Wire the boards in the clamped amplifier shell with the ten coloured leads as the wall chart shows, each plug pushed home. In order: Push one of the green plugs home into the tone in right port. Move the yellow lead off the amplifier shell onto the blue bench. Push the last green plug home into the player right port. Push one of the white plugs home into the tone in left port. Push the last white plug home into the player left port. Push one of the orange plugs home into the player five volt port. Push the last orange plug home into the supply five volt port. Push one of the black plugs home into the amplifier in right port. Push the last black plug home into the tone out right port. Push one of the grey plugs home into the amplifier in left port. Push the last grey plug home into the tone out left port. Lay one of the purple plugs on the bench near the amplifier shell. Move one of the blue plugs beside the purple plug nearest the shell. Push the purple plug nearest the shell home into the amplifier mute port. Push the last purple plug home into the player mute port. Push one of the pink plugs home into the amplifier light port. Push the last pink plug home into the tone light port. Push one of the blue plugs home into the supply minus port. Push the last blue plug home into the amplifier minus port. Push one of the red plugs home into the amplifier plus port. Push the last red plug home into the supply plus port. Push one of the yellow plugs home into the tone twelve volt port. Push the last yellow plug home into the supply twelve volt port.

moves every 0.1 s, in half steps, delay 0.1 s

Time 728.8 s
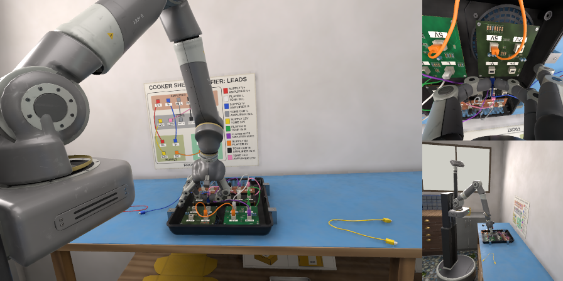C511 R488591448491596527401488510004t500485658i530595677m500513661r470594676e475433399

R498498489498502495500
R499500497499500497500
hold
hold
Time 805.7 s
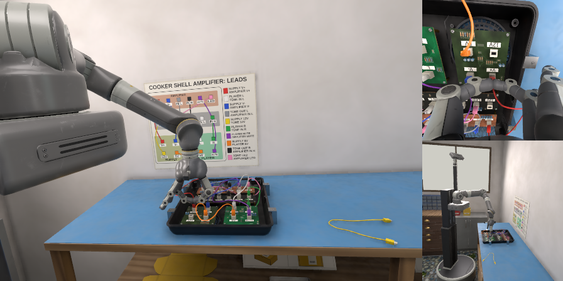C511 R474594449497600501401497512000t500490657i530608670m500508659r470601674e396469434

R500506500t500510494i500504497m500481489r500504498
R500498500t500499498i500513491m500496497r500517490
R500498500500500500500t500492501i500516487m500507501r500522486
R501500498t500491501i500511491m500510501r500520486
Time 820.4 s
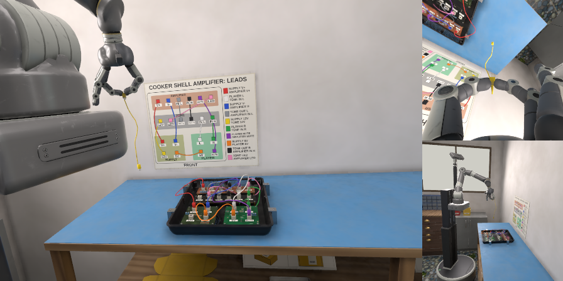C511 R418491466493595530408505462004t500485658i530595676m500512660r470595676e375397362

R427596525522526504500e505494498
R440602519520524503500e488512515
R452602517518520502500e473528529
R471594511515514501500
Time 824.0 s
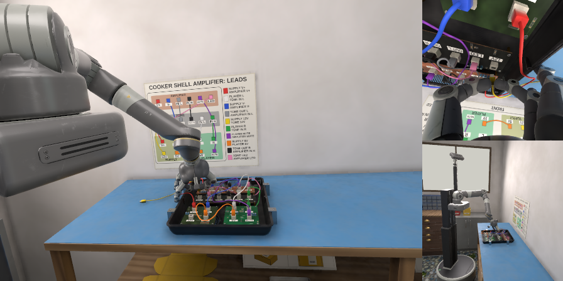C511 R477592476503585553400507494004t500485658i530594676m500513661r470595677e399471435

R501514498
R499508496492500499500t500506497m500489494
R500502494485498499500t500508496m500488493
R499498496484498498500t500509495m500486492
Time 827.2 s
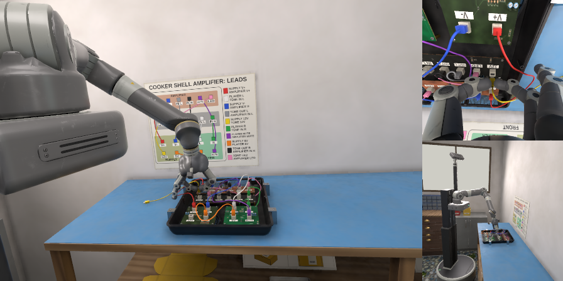C511 R477591472504596528401501513004t500485659i530595676m500513661r470595677e399464434

R498510499
R497510501
R499508502
R502506501
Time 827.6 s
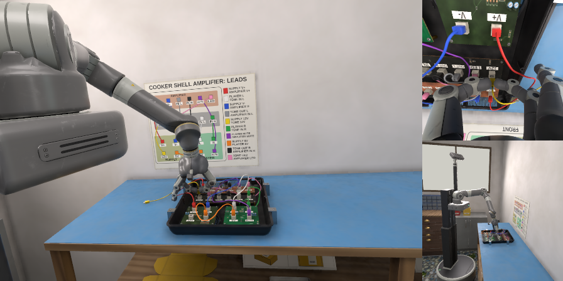C511 R477593472504596527401501512004t500485659i530595676m500513661r470595677e399465434

R502506501
R500506500
hold
hold
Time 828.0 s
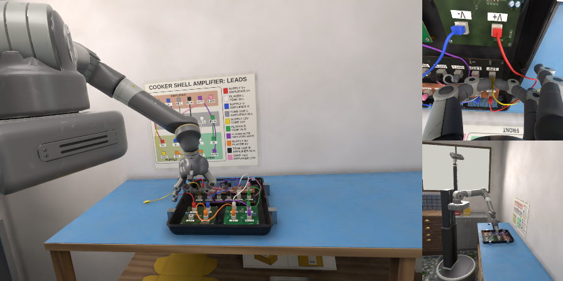C511 R477594472504596528401501512004t500485659i530595676m500513661r470595677e399466435

hold
R500504500
hold
hold
R500502500
R500500500
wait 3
R500502500
R500504500
hold
hold
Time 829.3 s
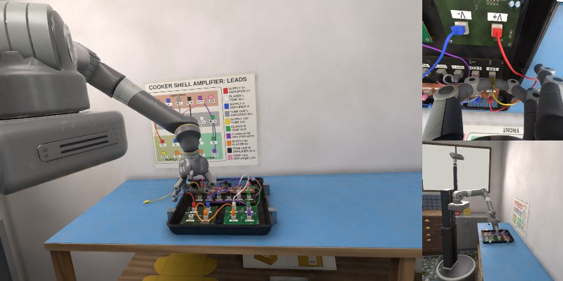C511 R477593472504596528401501512004t500485659i530595676m500513661r470595677e399466435

hold
R500504500
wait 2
R499506502487500502500
R499506502474500501500
R499506502470500502500
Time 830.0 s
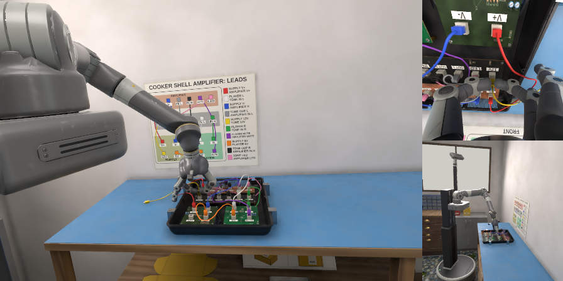C511 R477594472504597524401501512004t500485658i530595676m500513661r470595677e400466435

R500506500470500502500
R501508498477500500500
R501510498483500500500
R499508496489500500500
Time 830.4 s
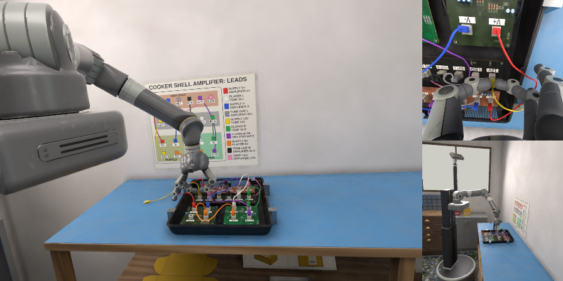C511 R477594472503600505401502512004t500485658i530595676m500513661r470595677e402467436

R499508496
hold
hold
R500512494t500516490i500501500m500474483r500501499
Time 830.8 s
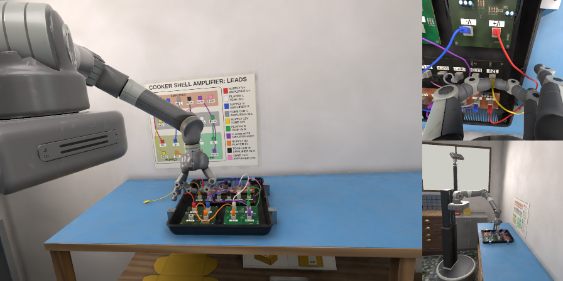C511 R477594472503600501401503512004t500485658i530595676m500513661r470595677e402468436

R501514492t500517489m500473481r500500499
R501516492i500499500m500472481
R500518494i500499500
R500522494t500518489
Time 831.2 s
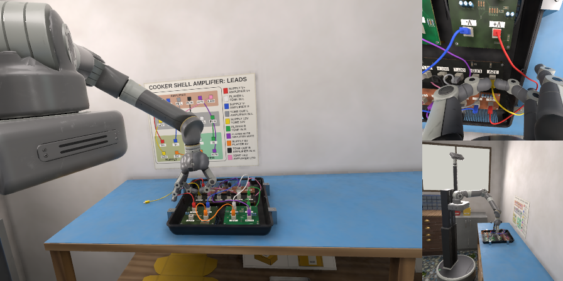C511 R477594472503600501401503512004t500486658i530595676m500513661r470595676e402469436

R501520496
hold
R499518496
hold
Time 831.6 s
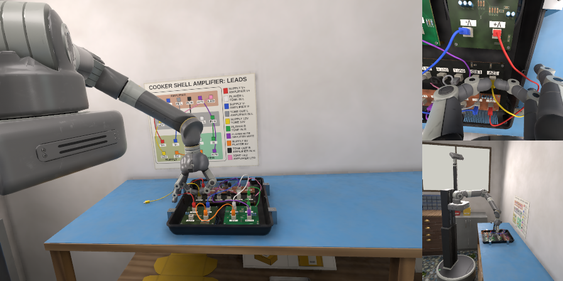C511 R477595472504600501401504512004t500486658i530595676m500513661r470595676e402469436

hold
R499508497497500501500
R499498497500500500500t500517489e491502497
R500496500t500513491i500508496m500479486r500508497
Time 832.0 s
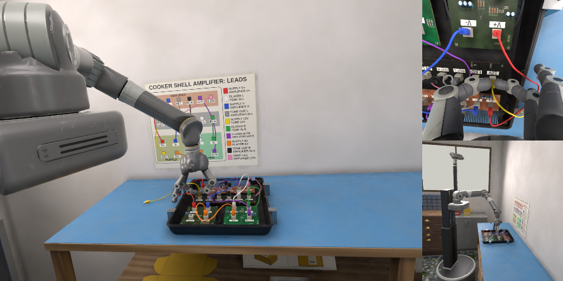C511 R477595472505600501401504512004t500486659i530595676m500513661r470595676e401469436

Rt500503496i500520489m500493494r500516491
R501498498t500496499i500522487m500503498r500522487
Rt500495499i500520487m500505498r500520487
Rt500495500i500514489r500514490
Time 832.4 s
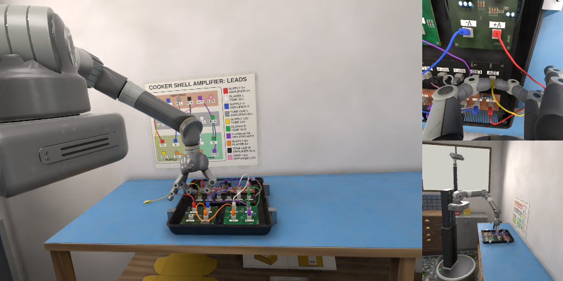C511 R477595471504600501401504512005t500485658i530614666m500513660r470612667e401470435

Rt500495500m500503501r500510492
Rr500506494
R499500502i500503497r500507493
R501494504499500504500i500504496r500506494
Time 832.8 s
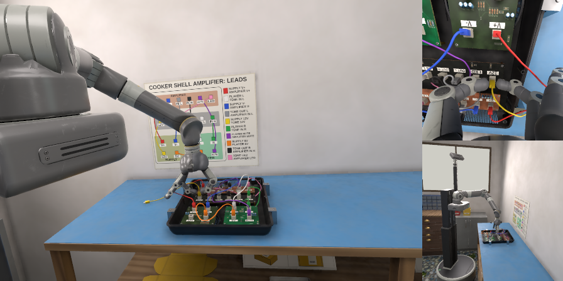C511 R477594471504600501401504512014t500480657i530622660m500517660r470622659e401470435

R502490507499500508500t500499501r500508492
R502492507500500511500
R500496506499500510500t500500501r500507492
R501498504r500506493
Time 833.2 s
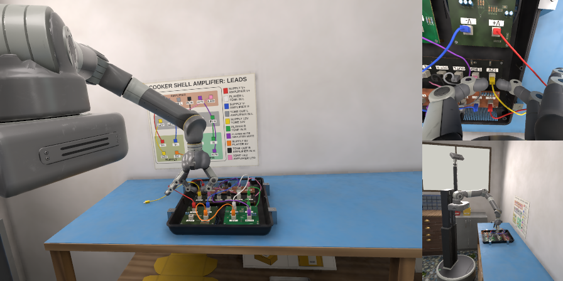C511 R477593473498600501401498512015t500479658i530622659m500517660r470625657e405468436

Rr500506493
Rt500501500r500505494
Rt500504500i500503497m500496500r500503497
Rt500505500m500495500r500501499
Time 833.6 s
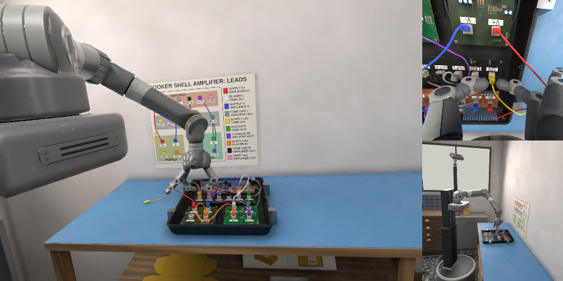C511 R477593473497600500401497512014t500480658i530622659m500517660r470624657e407467437

Rt500505500m500495500r500501499
Rt500505500i500503497m500495500
Rm500495500r500502498
Rt500504500m500495500
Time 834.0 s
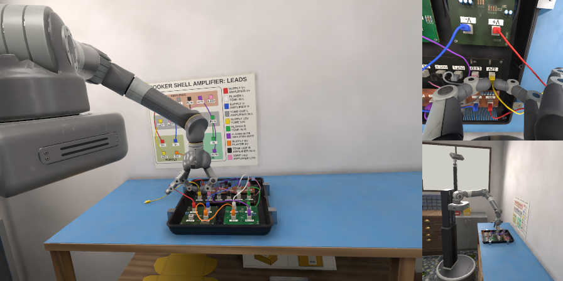C511 R477593473497600500401497512003t500485658i530621660m500511660r470622660e407467437

Rt500504500m500495500
R500504500t500505499m500495499
R500508500t500505499m500494499
R501508498t500502499m500498499
